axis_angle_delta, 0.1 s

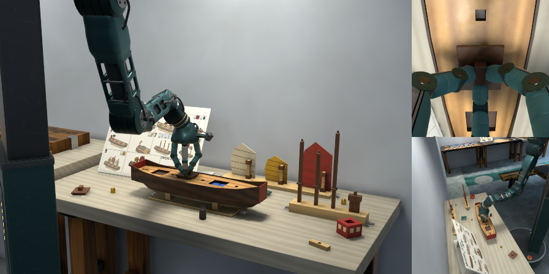R 413 299 852, 1 -2 -100, -100 -10 -1, 10, tips 0 -14 152, 12 7 152, -11 6 151. Base. Camera -227 -1280 1377, 40 89 -24, 91 -41 0

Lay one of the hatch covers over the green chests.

position: 0.0 0.0 -0.3; rotation: 0.48 0.87 -0.08 0.3; gripper: 0.0; thumb: 0.1 1.1 -0.6; index: -1.1 -1.2 -0.7; middle: 0.7 -0.5 -0.4
base: 0.0 0.0 0.0
